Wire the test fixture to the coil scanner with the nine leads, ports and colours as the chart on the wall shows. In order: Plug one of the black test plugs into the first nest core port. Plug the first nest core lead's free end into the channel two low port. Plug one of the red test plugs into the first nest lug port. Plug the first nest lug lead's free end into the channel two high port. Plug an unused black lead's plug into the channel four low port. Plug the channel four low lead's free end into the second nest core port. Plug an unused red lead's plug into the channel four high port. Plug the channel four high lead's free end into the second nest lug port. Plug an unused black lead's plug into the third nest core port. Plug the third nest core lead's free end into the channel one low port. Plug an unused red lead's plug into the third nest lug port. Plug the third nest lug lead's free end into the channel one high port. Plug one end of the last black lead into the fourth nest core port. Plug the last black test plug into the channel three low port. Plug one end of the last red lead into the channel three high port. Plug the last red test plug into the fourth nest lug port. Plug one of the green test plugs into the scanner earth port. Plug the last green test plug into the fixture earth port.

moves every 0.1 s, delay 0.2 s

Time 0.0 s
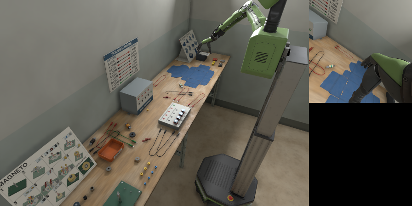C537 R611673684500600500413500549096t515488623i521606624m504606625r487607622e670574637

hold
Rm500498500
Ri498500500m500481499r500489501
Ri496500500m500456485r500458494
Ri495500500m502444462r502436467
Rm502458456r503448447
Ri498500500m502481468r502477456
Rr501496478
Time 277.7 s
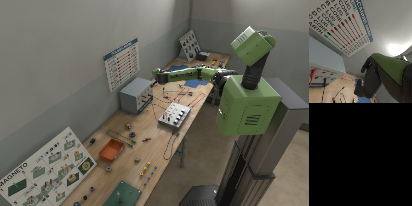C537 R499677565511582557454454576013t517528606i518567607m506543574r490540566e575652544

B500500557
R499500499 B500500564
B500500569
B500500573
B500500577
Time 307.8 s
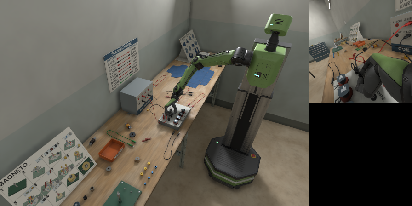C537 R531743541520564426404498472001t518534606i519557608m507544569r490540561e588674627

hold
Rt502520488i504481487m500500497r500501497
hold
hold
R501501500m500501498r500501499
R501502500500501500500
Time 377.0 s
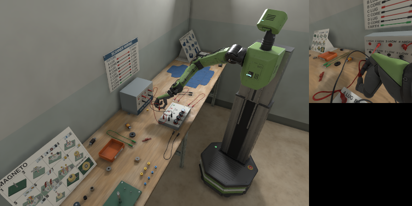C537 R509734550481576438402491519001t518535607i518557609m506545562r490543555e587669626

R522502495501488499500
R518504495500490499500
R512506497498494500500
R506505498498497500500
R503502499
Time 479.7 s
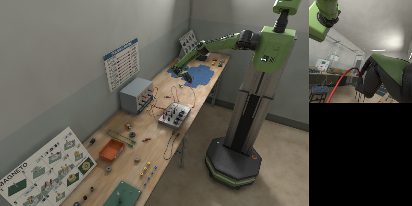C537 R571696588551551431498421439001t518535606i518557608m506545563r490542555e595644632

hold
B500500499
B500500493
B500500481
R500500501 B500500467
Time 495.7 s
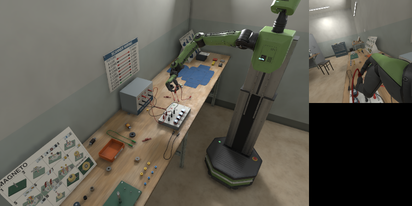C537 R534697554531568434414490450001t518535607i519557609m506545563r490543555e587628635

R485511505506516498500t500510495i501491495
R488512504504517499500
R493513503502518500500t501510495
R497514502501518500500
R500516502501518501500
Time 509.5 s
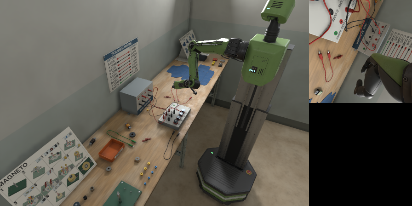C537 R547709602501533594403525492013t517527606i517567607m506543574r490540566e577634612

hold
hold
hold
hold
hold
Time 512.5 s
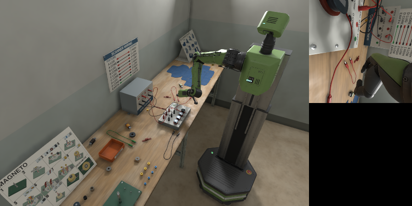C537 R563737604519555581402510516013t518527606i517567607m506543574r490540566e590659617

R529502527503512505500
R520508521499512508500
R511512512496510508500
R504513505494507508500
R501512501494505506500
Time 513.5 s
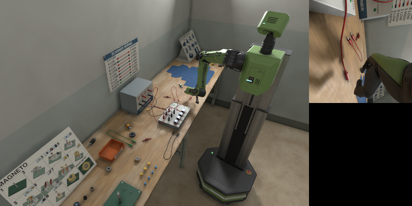C537 R579744618530565569411494545013t517527606i517567607m506543574r490540566e601659621

R501507499501501498500
R501514499501503496500
R500517499500503496500
R500518500499503497500
R501515500498502499500
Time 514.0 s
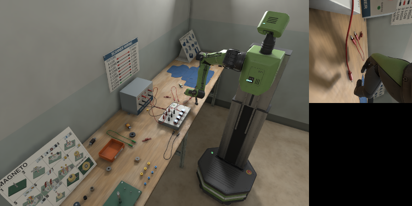C537 R579749617536563569412497548013t517527606i517567607m506543574r490540566e604665619

R501511499497502500500
R500506499
hold
hold
hold
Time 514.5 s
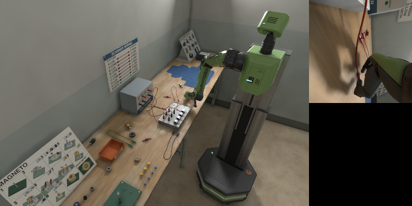C537 R579754617538565566414499550013t517527606i517567607m506543574r490540566e606668618

R500502501
R500504500499501500500
R500505500
R500505500498501501500
R500504500
R500500500500500500500
hold
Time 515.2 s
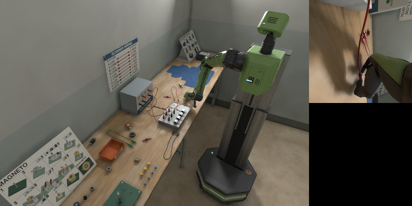C537 R579756617538566564414499552013t517527606i517567607m506543574r490540566e606669617

Rt501500501
Rt501500501i500500501
R500500500
hold
Rt501503501i500496500
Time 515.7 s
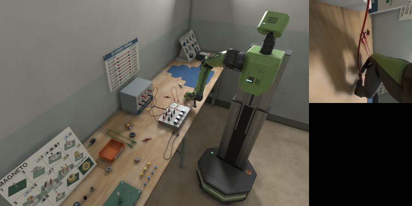C537 R579756617538566565414499552012t517528606i517567608m506543574r490540566e606669617

R500500500t501504500i501495500
Ri501495500
Rt501503500i501495500
Ri500495500
Rt500502500i500495500
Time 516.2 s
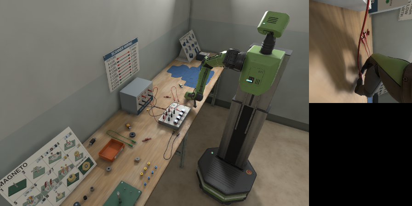C537 R579756617538566565414499552006t517531606i518562608m506543574r490540566e606669617

Rt500502500i500495500
Rt500503500i501495500
Rt501503500i501495500
Rt501501499i501497498
Rt501508495i502491494m500500498r500500498
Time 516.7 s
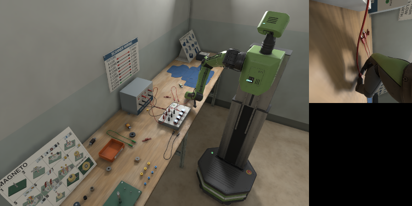C537 R579756617538566565414499552001t517534607i518558609m506543574r490540566e606669617

Rt502515490i503485489m500500497r500500497
Rt502517490i503483489m500500497
R500499500500499500500t502518490i503482489m500500497r500500497
R500487499502496498500m500500497r500500497
R500474500505491495500t502517490i503483489m500500497
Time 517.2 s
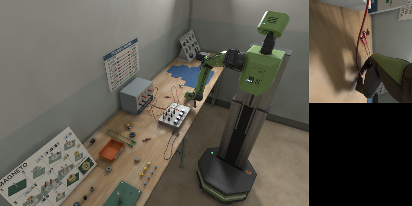C537 R579756617538566565414499551001t518535606i519557608m506543571r490540563e606669618

R499473499506488491500t501513493i502487492m500500497r500500497
R498480498507487486500t501509495i501491494m500500497
R498487498507487483500m500500497r500501497
R497490498507487482500i502492495m500500497r500501497
R496491498507488482500m500500497
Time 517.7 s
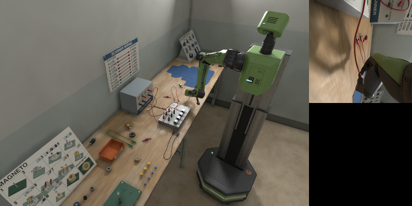C537 R579744617535551579406513533001t518534606i518557608m507543566r490540559e601662620

R496491497507488483500m500501498r500501498
R496490498507488483500
R495490498507487483500
R493490498507487483500
R492489498508487483500
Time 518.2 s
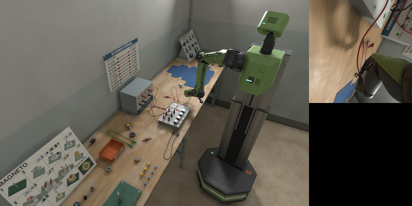C537 R576738616527529592410541514001t518534606i520557608m507544563r490542556e597661619

R492489498508488483500
R491489499509488483500
R490488499509487484500
R489488498509487484500
R487488498509487484500
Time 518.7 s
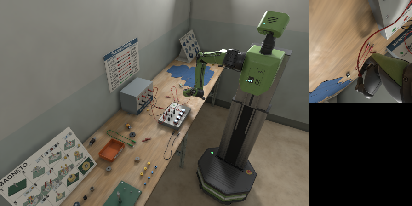C537 R570731616510507599425566503001t518534606i520557608m507544563r490542556e593659618

R485488498510487485500
R483487498511487485500
R480487497511487485500
R477486497512487486500
R475485497512487487500
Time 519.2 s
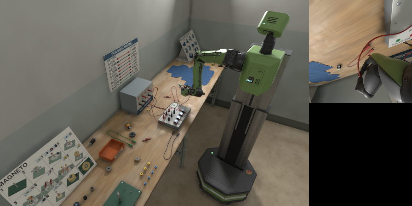C537 R560724615484488598447585501001t518534606i520557608m507544563r490542556e587656617

R470482497513486489500
R466480496515486490500
R459476493516487492500
R454472491517487495500
R451469486515487499500
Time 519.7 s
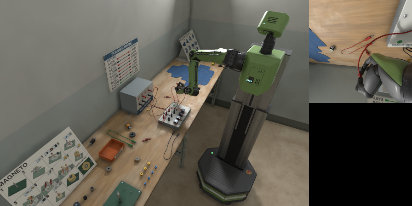C537 R542713612457469585463592515001t518534606i520557608m507544563r490542556e576650612

R451468481513488502500t502510495i501490494m500501500r500501500
R453468475510489504500t502508496i501492495
R456468469507489506500
R461469461502489507500
R467470455497490507500
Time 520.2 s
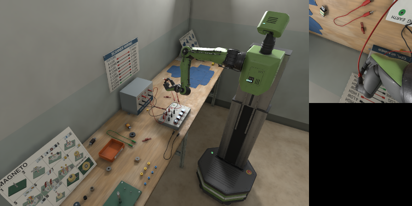C537 R515695599442450564455586526002t519534606i520556608m507545563r490543556e559640601

R475470449492490506500
R483470445489490504500t501511494i501490494
R489467445488489502500t501513493i501488493
R493464446489489502500t501514492i501487491
R496462447490488501500t502516491i501485490
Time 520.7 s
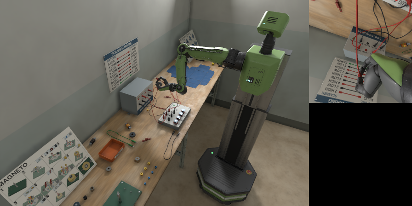C537 R502678571435455560445583503001t519535606i521556608m507545563r490543556e553633593

R498462448491486499500t502518489i502483488
R499467450491483497500t502519489
R499474450492481495500
R497486451491480495500
R494498453490480495500
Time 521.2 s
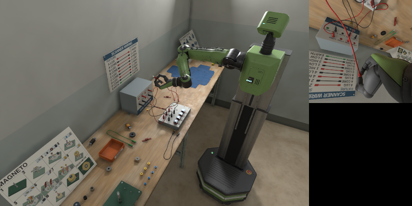C537 R500660542418468548452583473001t518535606i519557608m507545563r490543556e554641593

R490512454489482495500
R486525456486485493500
R483540467486493490500
R481552481488502487500
R483556496493509486500
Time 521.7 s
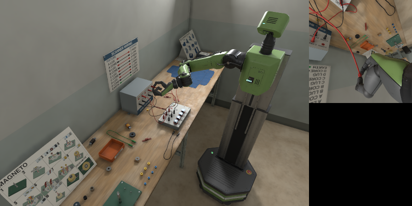C537 R494669519405489530473578444001t518535606i519557608m507545563r490543556e560669584

R487555508497513485500
R491549517500516485500
R495540523502518486500
R498533526504518487500
R499528528505518488500
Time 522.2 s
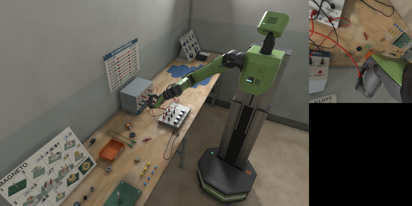C537 R487697525417514553479581446001t518535606i519557608m507545563r490543556e565684571

R501524530506519488500
R502521531506519488500
R502519532507518489500
R500518533507518489500
R490519532505514492500
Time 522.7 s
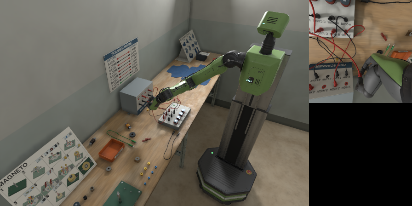C537 R488710543444522580482591463001t518535606i519557608m507545563r490543556e563685565

R479520529502509494500
R476516523501505497500
R480511516499502499500
R488506508
hold
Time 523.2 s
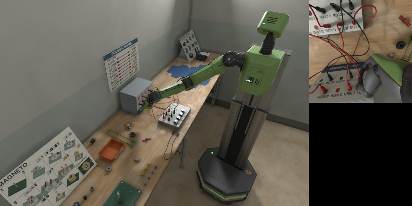C537 R479719558461523589486594470001t518535606i519557608m507545563r490543556e558681559

Rt502518489i503484489
Rt502513492i502488492m500500499
R499500499t501509495i501492495r499501499
R497500500
R496500501499501500500
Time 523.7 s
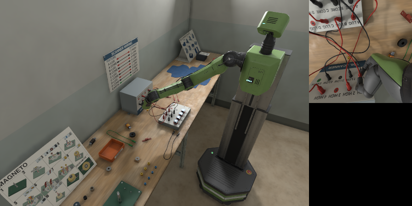C537 R478720558461523589486594470002t519534606i518557608m507545562r490543555e558681559

R495500502499502500500r500500501
R494500502499502500500
R494499502499501500500
R495499502499501500500
R496500502
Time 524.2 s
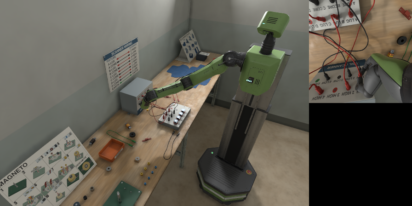C537 R475720559463525590485594468002t519534606i518557608m507545562r489544556e556679557

R496500502
R496500502
R497500501500499501500
R498500501
R499500501
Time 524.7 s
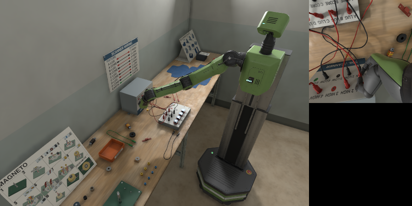C537 R473720560463525589485593467002t519534606i518557608m507545562r489544556e555678556

R499499501
hold
R499500500
hold
hold
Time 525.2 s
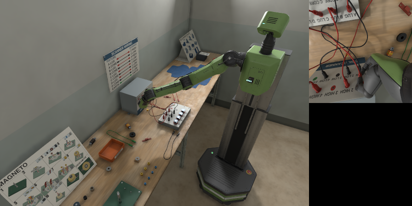C537 R472720561462525589485593467002t519534606i518557608m507545562r489544556e555678556

hold
R500500500500499501500
R499500501
hold
hold
hold
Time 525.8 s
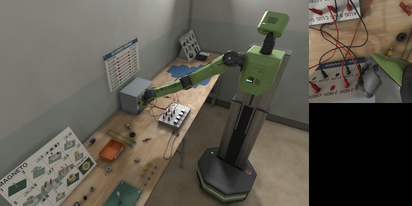C537 R472720561461525589484593467002t519534606i518557608m507545562r489544556e555678557

R498499501t500509495
R496499502500499501500
R495499503i502491495
R496499503500500501500t500511494i502489494
R496499502499500501500t500513493i503487493
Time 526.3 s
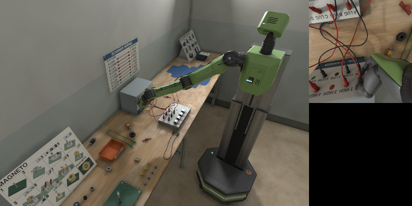C537 R471720561460524588484593467002t519535606i519557608m507545562r489544556e555678557

R496499502t500515491i503486491
R497499503500500501500t501517490i504484490
R496499504t501519489i504483489
R496500505
hold
